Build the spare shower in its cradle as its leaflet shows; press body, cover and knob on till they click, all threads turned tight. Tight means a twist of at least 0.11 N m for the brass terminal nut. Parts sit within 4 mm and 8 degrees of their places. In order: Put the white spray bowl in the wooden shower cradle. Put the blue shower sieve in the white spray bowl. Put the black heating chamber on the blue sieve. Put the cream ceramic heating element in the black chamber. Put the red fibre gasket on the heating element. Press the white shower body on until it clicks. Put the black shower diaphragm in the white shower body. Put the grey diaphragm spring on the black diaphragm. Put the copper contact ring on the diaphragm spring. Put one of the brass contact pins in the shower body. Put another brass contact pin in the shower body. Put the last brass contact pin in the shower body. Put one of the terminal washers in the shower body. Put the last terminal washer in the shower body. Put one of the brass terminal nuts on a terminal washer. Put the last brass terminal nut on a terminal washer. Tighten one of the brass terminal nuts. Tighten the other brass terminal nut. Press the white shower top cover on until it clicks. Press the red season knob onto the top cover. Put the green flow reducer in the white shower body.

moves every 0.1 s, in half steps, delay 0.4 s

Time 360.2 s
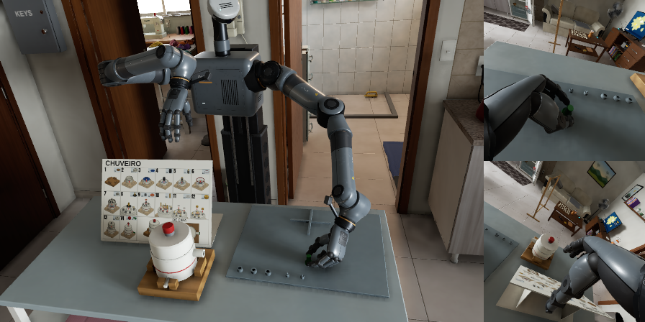C528 R441620532500600500468500405096t517487622i529606623m506607625r482607621e369585596 L538711471427567513495476597010t517472624i525434625m506456575r487460567e567628564

Lt500495500i500505500
Lt500497499i500503499
Lt501493497i500506497m500500498r500500498
Lt501490496i499510496m500500497r500500497
Lm500500497
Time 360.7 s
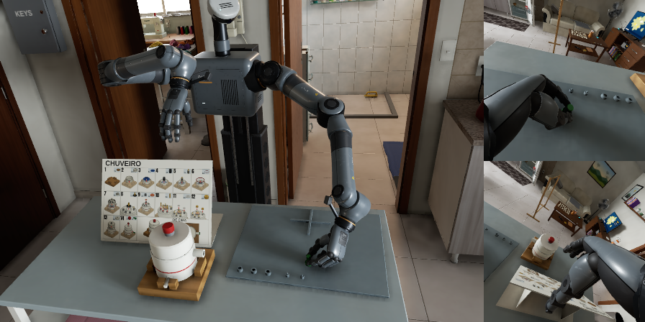C528 R441620532500600500468500405096t517487622i529606623m506607625r482607621e369585596 L538711471427567513495476597002t517466624i525439625m506456575r487460567e567628564

Lm500500497r500500497
Lm500500497r500500497
Lt502491498m500500497r500500497
hold
Lm500500497r500500497
